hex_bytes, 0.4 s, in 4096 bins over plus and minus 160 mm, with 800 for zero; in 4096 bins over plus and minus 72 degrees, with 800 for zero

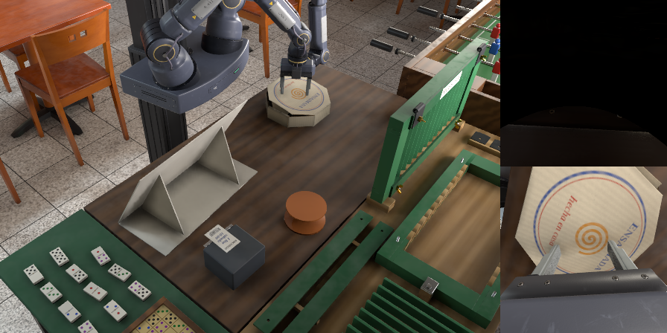R 162 960 1452, -1 100 0, 100 1 -10, 80. L 139 983 1580, -65 0 -76, 76 -2 -65, 13. Base. Camera 1046, 0 68 74, 100 0 0

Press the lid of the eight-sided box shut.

8048008497F88007FF45E73E80D4CC800800800957800800800
